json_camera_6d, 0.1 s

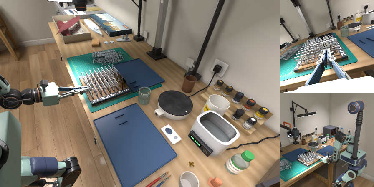R -287 -21 713, 81 -15 57, 52 64 -57, 3. Base. Camera 1338, 6 -73 -68
{"arm": {"position": [-0.287, -0.021, 0.713], "rotation": [0.279, -0.756, -0.591, 0.521, 0.637, -0.568], "gripper": 0.003}, "base": [0.000, 0.000, 0.000]}

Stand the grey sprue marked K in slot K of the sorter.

{"arm": {"position": [-0.287, -0.013, 0.719], "rotation": [0.290, -0.746, -0.599, 0.520, 0.649, -0.556], "gripper": 0.000}, "base": [0.000, 0.000, 0.000]}
